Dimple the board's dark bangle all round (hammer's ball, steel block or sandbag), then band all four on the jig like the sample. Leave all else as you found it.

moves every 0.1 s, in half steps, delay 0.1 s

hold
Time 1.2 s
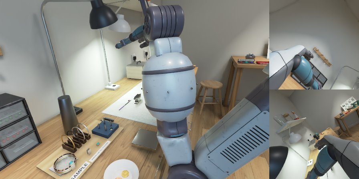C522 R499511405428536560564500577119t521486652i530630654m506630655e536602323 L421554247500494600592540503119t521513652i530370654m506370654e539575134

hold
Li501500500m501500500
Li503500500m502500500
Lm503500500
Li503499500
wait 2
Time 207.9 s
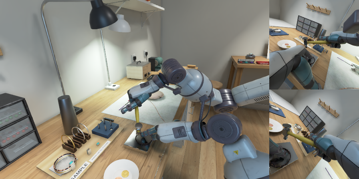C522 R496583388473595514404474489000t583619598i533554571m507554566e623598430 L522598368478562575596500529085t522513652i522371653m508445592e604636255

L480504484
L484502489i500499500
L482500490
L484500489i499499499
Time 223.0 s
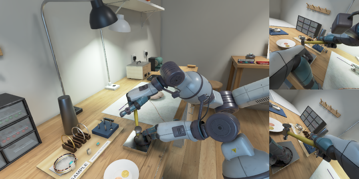C522 R496587387473595514404474488000t583619597i532554571m507554566e624600427 L523599371477562575595500530081t522514652i522378654m508445592e605636258

Li499505501
R499496503 L500502500t500492502i499508502
R494482509 L502494499t500488502i500507501
R491470515499502498500 L503486493t499486502i499509500
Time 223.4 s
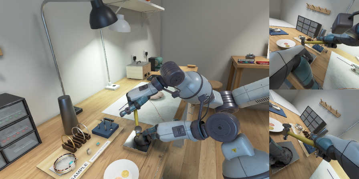C522 R496587387473595514404474488000t583619597i532554571m507554566e624600427 L523599371477562575595500530079t522512652i522380655m508445592e605636258

R499468524497512492500 L507478477t500487500i500507498
R514476529499520487500 L508472457t500489500i500506499
R526488531498526482500 L509460447t500490499i500506499e488490463
R533498529499526479500 L503448444t500491500i500508500e473482465
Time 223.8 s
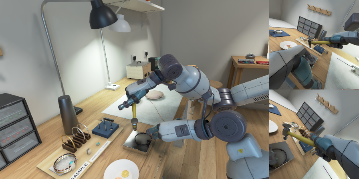C522 R496582392478596515402478495000t583619597i532554571m507554566e620596428 L524595367477562575596499530057t522495653i522391655m508445592e604636256

R534504528499528479500 L485434446494504502500t500490500i500510500
R534506528499528479500 L462430451487508501500t500489500i500511500
R534508528499528479500e493484507 L435448468476514503500t500490500i500511500
R531512527498526482500e498476523 L416474482470518505500t500491500i501511500
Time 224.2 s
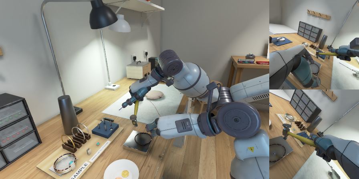C522 R504583398496598517401493515000t583619597i532554571m507554566e618594428 L520581355479566572596502526037t521482653i522403655m508445592e595630250

R522522519500516488500e506478532 L408490492465520505500t500491500i501511500
R511528510498508494500e508492521 L406494493465520505500t500491500i501512500
R504522502 L408494492467520507500t500491500i500505500
L408494492467520507500t500491500i500504500
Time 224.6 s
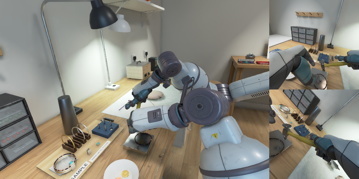C522 R508587401504598517403500525000t583619597i532554571m507554566e619591432 L504580353485579559599509513022t521473653i523415655m508445592e577616247

L409494494467518507500t500498499i500504499
L408494496467518507500t501488497i502516496m500500497
L408496496467520507500t500499500i500502500m500500501e440430507
L410496495465520505500t500497500i500501500m500500501e444428509
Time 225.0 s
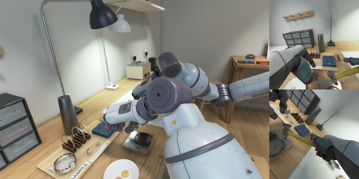C522 R509588401505598517403500526000t583619597i533554571m507554566e619591432 L484579351488592538599514495006t522462652i524427653m509445591e563603247

L409498494465520505500t501488497i502509497m500500498e447432514
L410498495467520507500t500501501i500496501m500500501
R500500500 L409498498467520507500t500495499i500504499m500500499
L416500498469518508500t499508502i498490503m500500502
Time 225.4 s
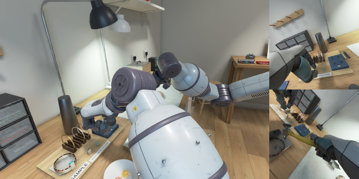C522 R509588401505598517403500526000t583619597i532554571m507554566e619591432 L468579349490598520597514480000t522455651i525430652m509445591e552589250

L441510500477514505500
L467520500486508504500
L487516501
hold
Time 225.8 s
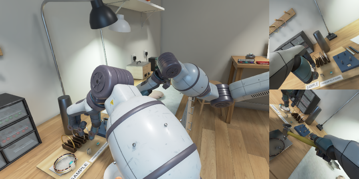C522 R508588401505598517403500525000t583619597i533554571m507554566e619591432 L455581348488599504594512468009t521463653i523421655m509445593e547581255

hold
hold
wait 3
R499498503
hold
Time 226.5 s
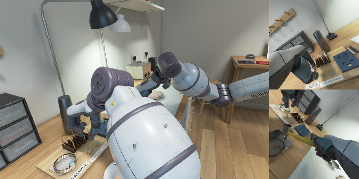C522 R508588401505599517403500525000t583619597i533554571m507554566e619591432 L454581348487599504594513468010t521463653i523421655m509445593e547581255

hold
hold
R495476510 L497518499499500498500
R489454524 L496538500497502495500
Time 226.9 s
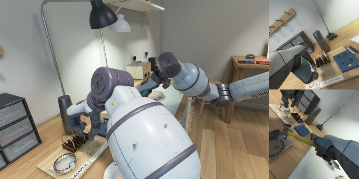C522 R508588402505599517403500525000t583619597i533554571m507554566e619591432 L454581348487599504594513468010t521463653i523421655m509445593e547581255

R474436545498494504500 L497550502496502490500
R461440562496488505500 L497546502496502490500
R447450578494482509500 L497542502
R442466584490476511500 L499536503498500497500
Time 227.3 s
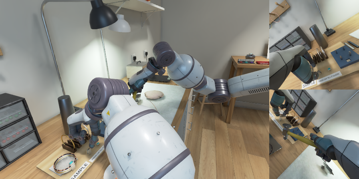C522 R504578409503599516402499522000t583619597i533554571m507554566e616585435 L454590348493600502594508467010t521463653i523421655m509445593e548583256

R437478587490472514500 L500530500
R435480588490472514500 L500522500
R436482585491474513500 L500520500
R435484581491476513500 L500518500e503502493
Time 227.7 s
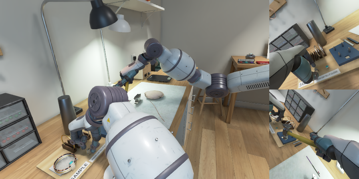C522 R491572426494599510400493504000t583619597i533554571m507554566e616578439 L454596348494600501594506467010t521463653i523421655m509445593e549585256

R436494567493482511500 L500512500
R438504548
R450510529 L500500500
R465510520
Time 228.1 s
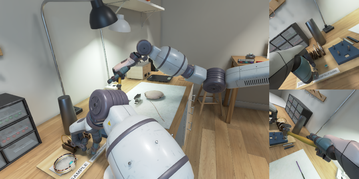C522 R476571440487599505401488492000t583619597i533554571m507554566e611570439 L454598348494600501594506466010t521463653i523421655m509445593e549585255

R482504509
R493502504
hold
hold
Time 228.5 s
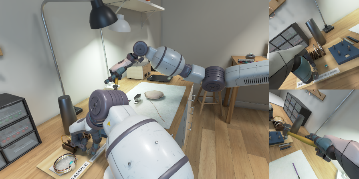C522 R473572442487599505401487492000t583619597i533554571m507554566e608567437 L453599348494600501594506466010t521463653i523421655m509445593e549585255

hold
Lt500497500i500503500
Lt500496500i500505500
Lt500496500
Lt500496500i501505500
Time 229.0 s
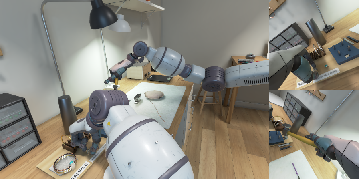C522 R473572442486599505401487492000t583619597i533554571m507554566e609567437 L453598348494600501594506466005t521461653i524424655m509445593e549585255

Lt500497500i501505500
Lt500497500i501505500
Lt500497500i501505500
Lt500499500i500502500
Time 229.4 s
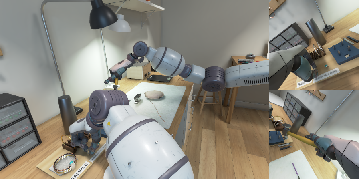C522 R473572442486599505401487492000t583619597i533554571m507554566e609567437 L453598348494600501594506466000t522457653i525429655m509445593e549585255

Lt500498499i500504498m500500499
Lt501494498i501507497m500501496
hold
Lm500500496
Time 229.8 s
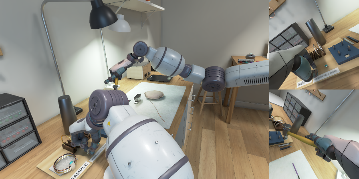C522 R473572442486599505401487492000t583619597i533554571m507554566e609567437 L453599348494600501594506466000t522457653i525431654m509446590e549585255

Lm500500496
Lm500500496
Lm500500496
L500498500
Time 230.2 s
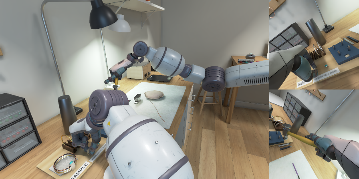C522 R473572442486599505401487492000t583619597i533554571m507554566e609567437 L453599348494600501594506466000t522457653i525431654m509446586e549585255

L500484500t500494498m500500496
L501464502
L503442505m500500496
R502498499 L510434515499500498500
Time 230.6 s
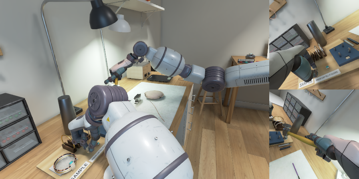C522 R472572442487599505401487492000t583619597i533554571m507554566e609567437 L454594348494600501594506467000t521457653i525431654m509446581e548584256

L523446544m500499498
L539468577
L549488597
L552496602e496500564
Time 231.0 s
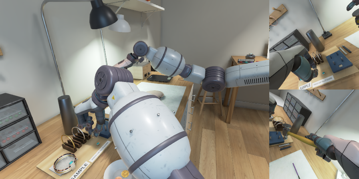C522 R473572442487599505401487492000t583619597i533554571m507554566e609567437 L459585359495600501594505466000t521456652i525431654m509445579e546581263

L553502599
L548506591
L533524560
L514538526
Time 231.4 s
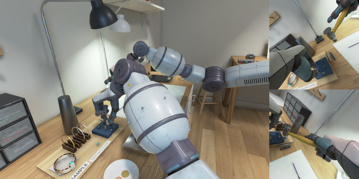C522 R473572442487599505401487492000t583619597i533554571m507554566e609567437 L468585376495600500594505467000t521456652i525431654m509445579e546581276

L502532503
hold
hold
hold
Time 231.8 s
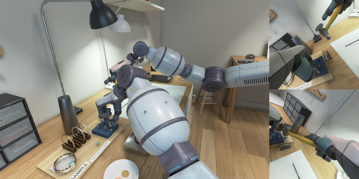C522 R473572441487599505401487492000t583619597i533554571m507554566e609567437 L470591379495600500594505467000t521456652i525431654m509445579e547584278

hold
L498510497
L498518497
L498516497
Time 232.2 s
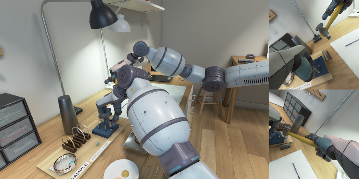C522 R473572442486599505401487492000t583619597i533554571m507554566e609567437 L470591379495600500594505467000t521456652i525431654m509445579e547584278

L500506500
hold
Lt502494499m500499499
hold
L502502499
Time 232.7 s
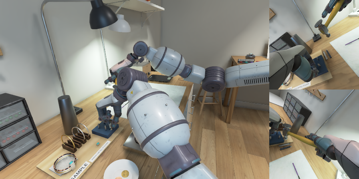C522 R473572442486599505401487492000t583619597i533554571m507554566e609567437 L470593379495600500594505467000t521456652i525431654m509445579e548585277

L502506499498500501500
L500508500
L500508500
L500508500499500498500
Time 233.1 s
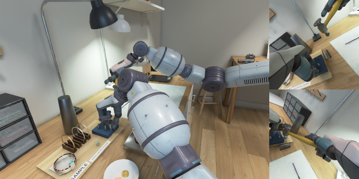C522 R473572442486599505401487492000t583619597i533554571m507554566e609567437 L470594378494600500594505467000t522457653i525431655m509444578e548586277

L502510499
L500506500
hold
L500498500
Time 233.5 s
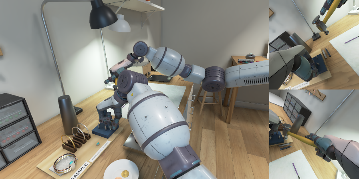C522 R473572442486599505401487492000t583619597i533554571m507554566e609567437 L470596378495600499594504466000t522456653i525430655m509444578e548586277

hold
hold
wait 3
Lt500496499i500504499
Lt500499500i500501500
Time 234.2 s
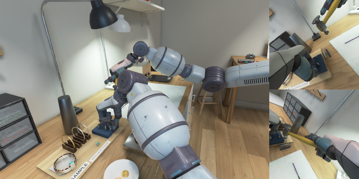C522 R473572442486599505401487492000t583619597i533554571m507554566e609567437 L470596379495600499594504467000t522456653i525430655m509444578e548586277

Lt500501500i500499500
hold
Lt500501500i500499500
Lt500501500i500499500
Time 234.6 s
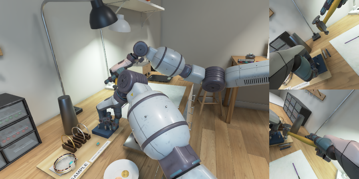C522 R473572442486599505401487492000t583619597i533554571m507554566e609567437 L470596379495600499594504467000t522457653i525429655m509444578e548586277

Lt501504500i500496500
Lt500507500i499492500m500500502
Lt500510500i499489500m500502509
Lt499511500i498488500m500501506
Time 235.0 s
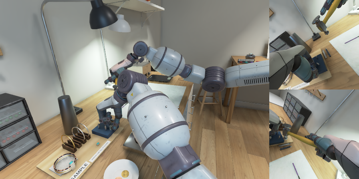C522 R473572442486599505401487492000t583619597i533554571m507554566e609567437 L470596378495600499594504467004t522460653i525427655m509444578e548586277

Lt500512500i498488500m500501509
Lt500512500i498488500m500500506
Lt500512500i499488500m500500506
Lt500512500i499488500
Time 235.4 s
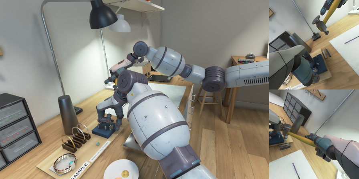C522 R473572442486599505401487492000t583619597i533554571m507554566e609567437 L470596378495600499594504467026t522475653i522410655m509446589e548586277

Lt500512500i500489500m500500502
Lt500512500i500489500m500500502
Lt500510500i500490500
Lt500505500
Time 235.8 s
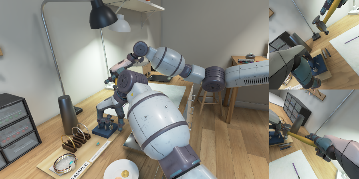C522 R473572442486599505401487492000t583619597i532554571m507554566e609567437 L470596378495600499594504467048t521489653i522396655m509446592e548586277

Lt500502500i500495499
hold
L499498498i499497499
L499486498
